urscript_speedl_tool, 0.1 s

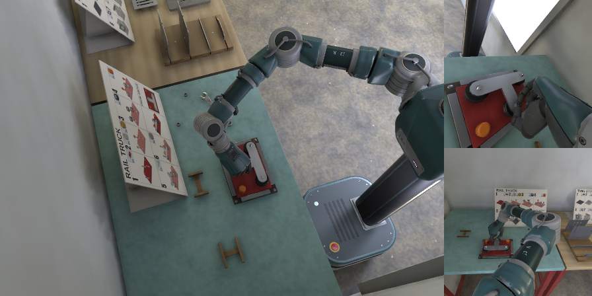R 48 1193 482, -1 100 1, 79 1 -61, 1, tips 17 35 105, 18 58 107, 7 43 67, -10 40 60, -21 39 54. Base. Camera 1245, 0 91 42, 100 0 0

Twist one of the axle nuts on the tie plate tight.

speedl(in_tool([-0.004, -0.002, 0.000, -0.01, 0.01, 2.10]), a=5)
rq_move(255)
set_thumb([0.000, 0.000, 0.000])
set_index([0.000, 0.000, 0.000])
set_middle([0.000, 0.000, 0.000])
set_ring([0.000, 0.000, 0.000])
set_little([0.000, 0.000, 0.000])
set_base([0.000, 0.000, 0.00])
